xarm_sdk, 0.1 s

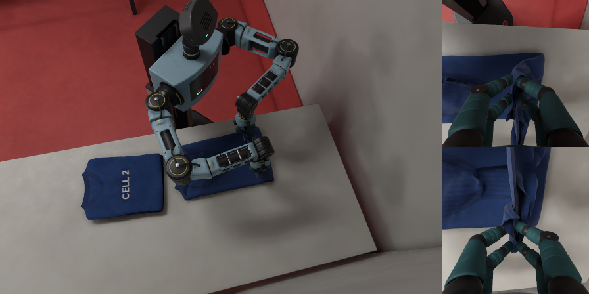R 507 -142 153, 5 7 -100, 65 76 8, 0, tips 18 -10 131, 19 6 131, -19 7 132, -19 -9 131. L 360 -23 152, 5 7 -100, 65 75 9, 0, tips 18 2 130, 19 -9 132, -19 -9 132, -19 7 132. Base. Camera 564 -599 1362, -18 33 -93, 81 58 5
right.set_servo_cartesian([507.5, -141.6, 153.2, 175.2, -0.3, 139.3])
right.set_gripper_position(0)
right.move_thumb(18.3, -10.2, 130.5)
right.move_index(18.6, 5.9, 131.2)
right.move_middle(-18.6, 6.6, 131.8)
right.move_ring(-18.6, -9.3, 131.1)
left.set_servo_cartesian([359.8, -22.8, 152.5, 175.1, -0.4, 139.3])
left.set_gripper_position(0)
left.move_thumb(18.1, 2.4, 130.3)
left.move_index(18.6, -8.6, 131.6)
left.move_middle(-18.6, -9.4, 132.2)
left.move_ring(-18.6, 6.6, 132.5)
base.move(0.0, 0.0, 0.0)

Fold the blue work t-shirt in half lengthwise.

right.set_servo_cartesian([505.1, -144.4, 154.3, 175.0, -0.2, 139.3])
right.move_thumb(18.4, 13.5, 116.5)
right.move_index(18.6, -28.7, 104.5)
right.move_middle(-18.6, -30.9, 104.0)
right.move_ring(-18.6, 27.2, 105.4)
left.set_servo_cartesian([357.3, -25.5, 153.6, 174.8, -0.3, 139.2])
left.move_thumb(18.4, -21.5, 114.5)
left.move_index(18.6, 29.2, 104.4)
left.move_middle(-18.6, 29.7, 104.5)
left.move_ring(-18.6, -32.6, 103.4)
